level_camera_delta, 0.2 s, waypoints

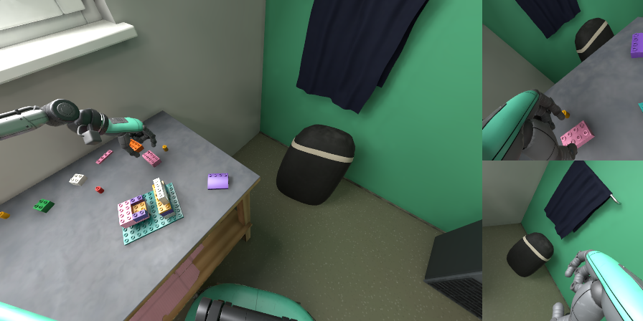R 351 152 136, 0 100 1, 21 -1 98, 28, tips 16 17 107, 16 76 108, 7 43 74, -10 40 66, -22 40 59. L -333 439 401, 0 100 -1, -69 0 -72, 26, tips 15 -18 124, 15 -76 126, 6 -44 75, -10 -40 66, -22 -39 60. Base. Head 12 40. Camera 508, -4 79 61, 100 5 0

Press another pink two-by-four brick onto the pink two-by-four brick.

R500500500500500500501t499500500i500500500m500500499r500500500l500500500 L499510505500494500501t500499500i501499500m500500500r500500500l500500500 B500500500
